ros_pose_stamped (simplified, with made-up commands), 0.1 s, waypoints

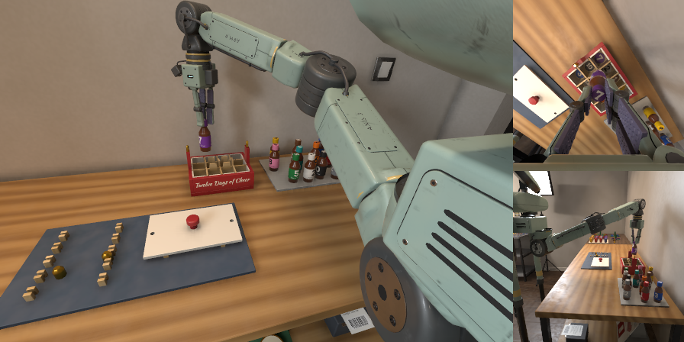R 817 192 204, -1 0 -100, 79 -61 -1, 20. Base. Camera 131 222 418, 83 -24 -50, -26 -97 3
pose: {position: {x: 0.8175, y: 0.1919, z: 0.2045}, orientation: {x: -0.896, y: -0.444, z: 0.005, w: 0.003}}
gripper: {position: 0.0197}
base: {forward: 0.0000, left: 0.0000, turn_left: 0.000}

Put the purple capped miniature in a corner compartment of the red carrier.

pose: {position: {x: 0.8388, y: 0.2187, z: 0.1714}, orientation: {x: -0.877, y: -0.480, z: -0.003, w: 0.001}}
gripper: {position: 0.0102}
base: {forward: -0.0001, left: 0.0000, turn_left: 0.000}
